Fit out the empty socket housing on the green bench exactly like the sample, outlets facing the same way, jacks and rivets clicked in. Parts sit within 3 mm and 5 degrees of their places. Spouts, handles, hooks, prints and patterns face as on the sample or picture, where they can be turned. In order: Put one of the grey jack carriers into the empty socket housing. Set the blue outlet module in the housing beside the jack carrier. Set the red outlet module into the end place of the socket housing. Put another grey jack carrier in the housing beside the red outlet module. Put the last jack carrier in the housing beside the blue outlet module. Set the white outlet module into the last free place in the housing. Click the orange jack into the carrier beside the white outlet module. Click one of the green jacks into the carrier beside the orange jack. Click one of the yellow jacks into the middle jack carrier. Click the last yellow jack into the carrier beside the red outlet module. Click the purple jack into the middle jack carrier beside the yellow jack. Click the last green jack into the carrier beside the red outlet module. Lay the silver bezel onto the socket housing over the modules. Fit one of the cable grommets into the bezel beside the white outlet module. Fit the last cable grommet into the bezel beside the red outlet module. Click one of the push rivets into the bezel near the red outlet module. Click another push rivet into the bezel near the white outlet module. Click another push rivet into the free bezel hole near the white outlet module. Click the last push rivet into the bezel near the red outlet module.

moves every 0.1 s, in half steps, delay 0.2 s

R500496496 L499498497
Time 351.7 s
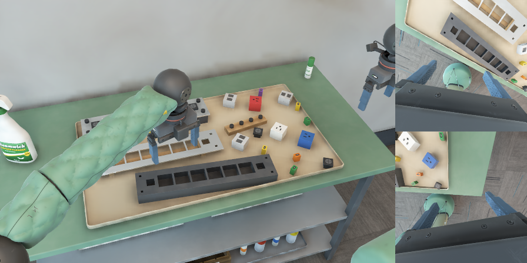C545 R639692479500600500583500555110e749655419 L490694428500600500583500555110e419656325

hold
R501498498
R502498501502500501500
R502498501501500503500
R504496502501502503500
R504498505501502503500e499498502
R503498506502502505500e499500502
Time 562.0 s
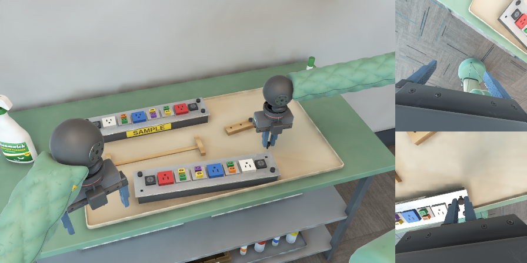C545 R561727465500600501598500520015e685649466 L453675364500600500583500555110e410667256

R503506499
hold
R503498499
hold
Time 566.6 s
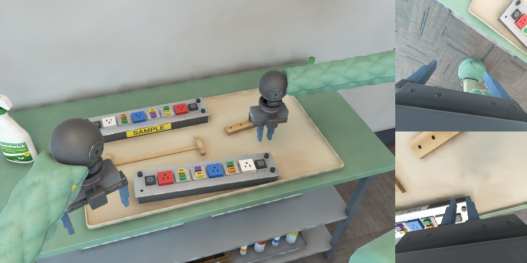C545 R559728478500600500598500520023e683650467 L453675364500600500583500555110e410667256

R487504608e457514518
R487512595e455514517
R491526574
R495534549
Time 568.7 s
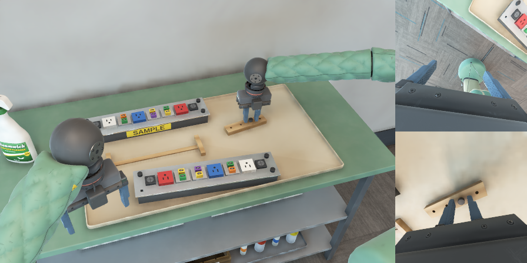C545 R553743512500600500598500520030e671658474 L453675364500600500583500555110e410666256

hold
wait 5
R503494499
R503480499
R501460498
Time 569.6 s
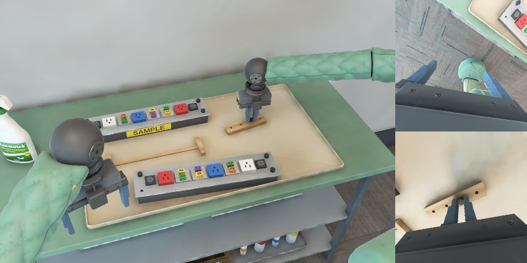C545 R553743512500600500598500520015e671658474 L453675364500600500583500555110e410666256

R497434494
R487416486e483470494
R464422466e464464495
R443442444e446468499
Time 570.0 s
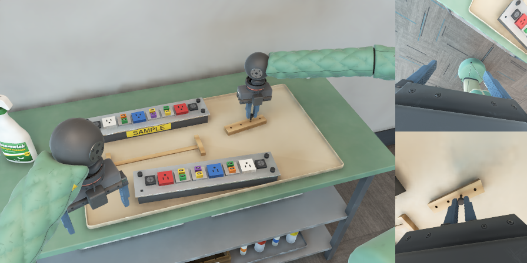C545 R553736512500600500598500520015e671656473 L453675365500600500583500555110e410666256

R428470431e433476504
R423488427e427484507
R421498423e422488507
R420498423e419488505
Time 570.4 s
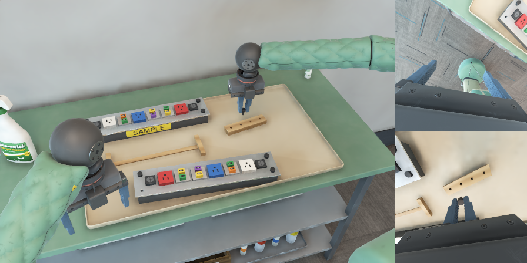C545 R542723502501600500598499520015e664648471 L453675364500600500583500555110e410667256

R420498423e418490503
R420496423e414490501
R420498423e409492498
R422498424e412494495
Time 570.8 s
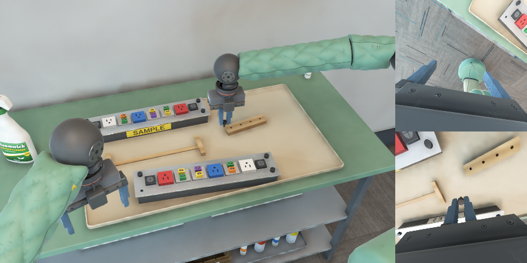C545 R525723486501600500598499520015e649644472 L453675364500600500583500555110e410666256

R420498423e407496493
R420496423e406496490
R424498425e407498488
R422498424e404500484
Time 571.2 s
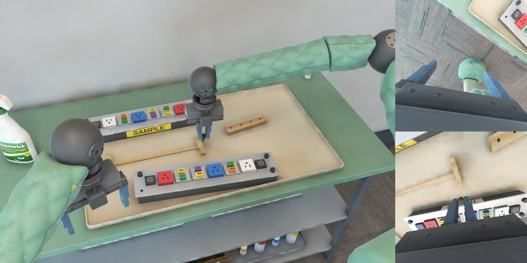C545 R507723470501600500598499520015e631641470 L453675364500600500583500555110e410667256

R422496424e405500480
R420496423e404504477
R421496426e403506475
R423498427e405506471
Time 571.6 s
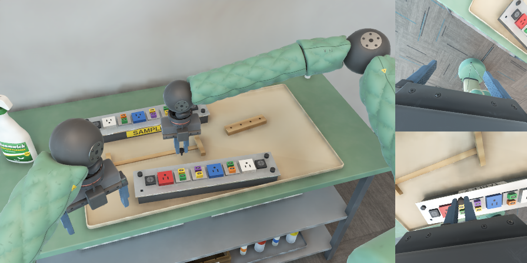C545 R490723454501600500598499520015e613639466 L453675364500600500583500555110e410666256

R425500427e406510469
R430506430e410516469
R441518440e421522475
R458528458e439526482
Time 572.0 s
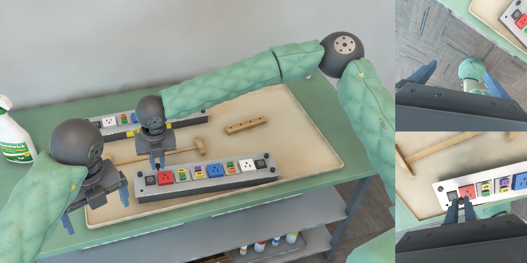C545 R473724438501600500598499520015e595638460 L453675364500600500583500555110e410666257

R480528478e459526492
R495524493
R503514499
hold
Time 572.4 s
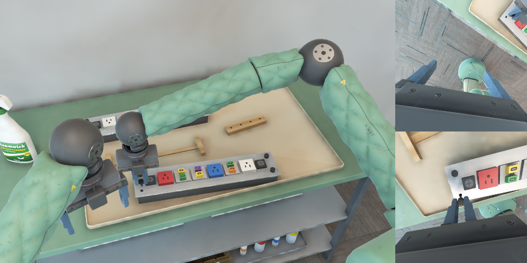C545 R463729429501600500598499520015e583641456 L453675364500600500583500555110e410666257

R503498499
hold
hold
R503498499
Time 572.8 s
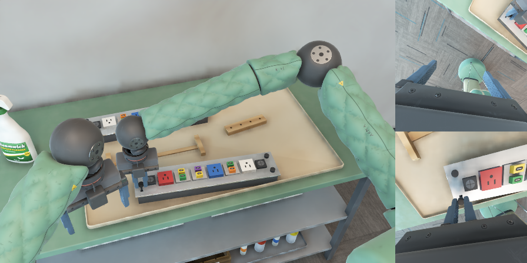C545 R463731429500600500598500520015e582642456 L453675364500600500583500555110e410666257

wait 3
R503498499
R503502499
R503506499
R503508499
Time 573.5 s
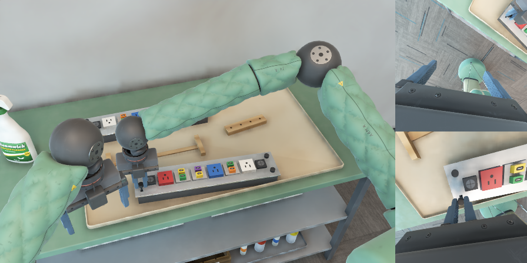C545 R463732428501600500598499520015e582642456 L453675364500600500583500555110e410666257

R503510499
R503510499
R503508499
R503508499
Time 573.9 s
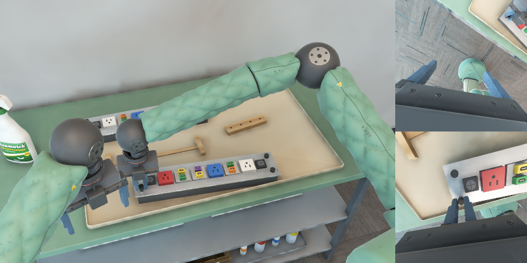C545 R463734428501600500598499520015e582643457 L453675364500600500583500555110e410666257

R503508499
R503508499
R503508499
R503510499
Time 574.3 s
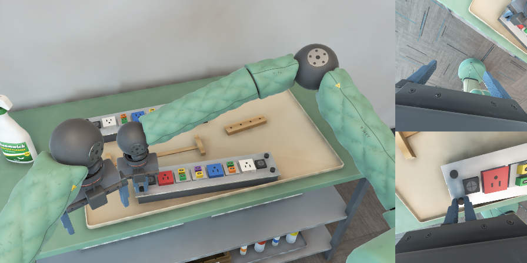C545 R463737428501600500598499520015e581645457 L453675364500600500583500555110e410666257

R503514499e487516500
R503520499e485516499
R503522499
hold
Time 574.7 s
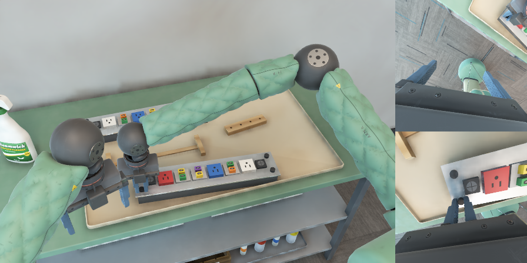C545 R463737428500600500598500520015e581645457 L453675364500600500583500555110e410666257

R502516501
R502510501
R502506501
R502500501
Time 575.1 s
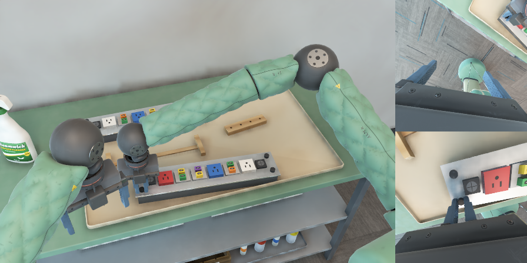C545 R463737428501600500598499520015e581645457 L453675364500600500583500555110e410666257

hold
hold
R503496499
hold
hold
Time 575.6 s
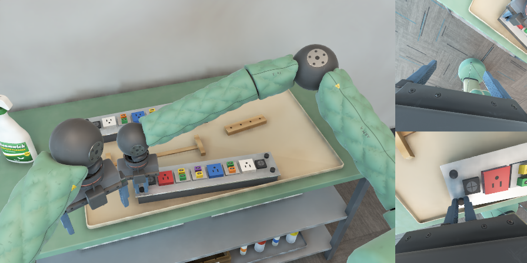C545 R463737428501600500598499520015e581645457 L453675364500600500583500555110e410666257

hold
R503496499500500500510
R503496499500500500508
hold
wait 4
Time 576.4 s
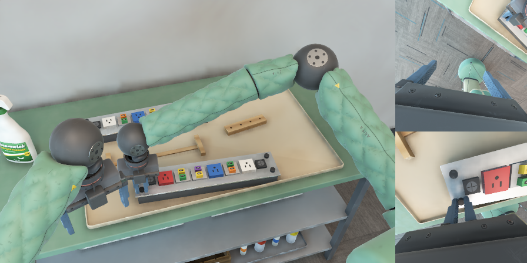C545 R463737428501600500598499520018e581645457 L453675364500600500583500555110e410666257

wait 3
R502494501
R502478501
R503458499
R508430502e507482495
R516408508e517468493
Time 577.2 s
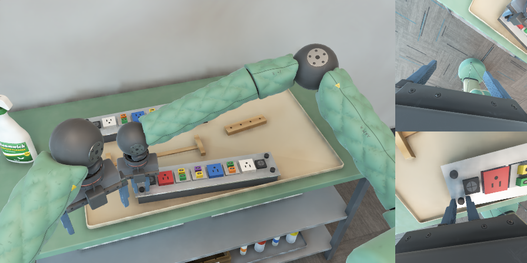C545 R463736428501600500598499520023e582644457 L453675364500600500583500555110e410666257

R531398518e534466500
R544404527e545470505
R550424530e546478508
R543440526e537486508
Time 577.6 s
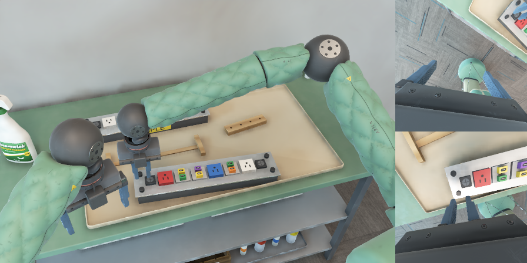C545 R466719430500600500598500520023e588636456 L453675364500600500583500555110e410666257

R530458520e524494506
R520472513500500500500e512498504
R512486504
hold
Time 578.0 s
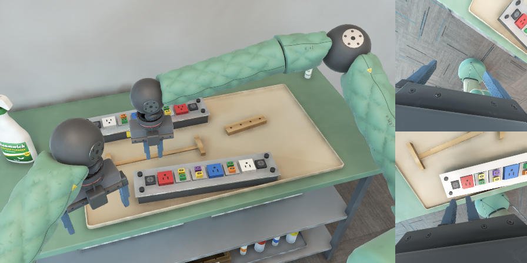C545 R475706436500600500598500520023e598631458 L453675364500600500583500555110e410666257

hold
hold
hold
hold
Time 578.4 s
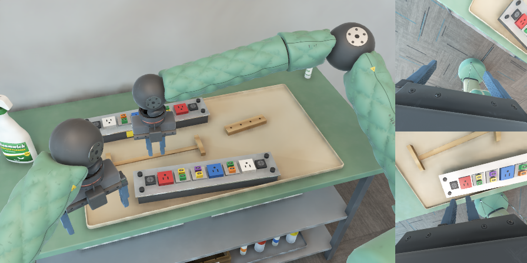C545 R476705437500600500598500520023e600630458 L453675364500600500583500555110e410666257

hold
hold
hold
hold
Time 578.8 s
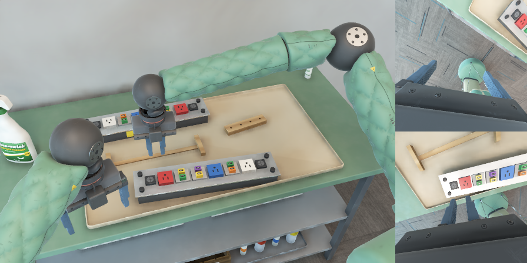C545 R476705437500600500598500520023e600630458 L453675364500600500583500555110e410666257

hold
hold
hold
hold
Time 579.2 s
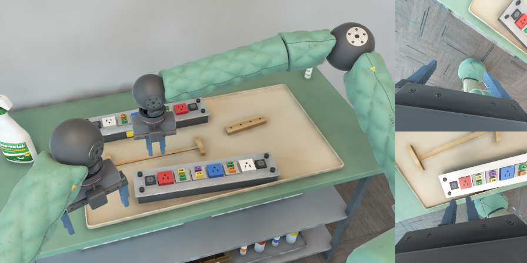C545 R476705437500600500598500520023e600630458 L453675364500600500583500555110e410666257

done
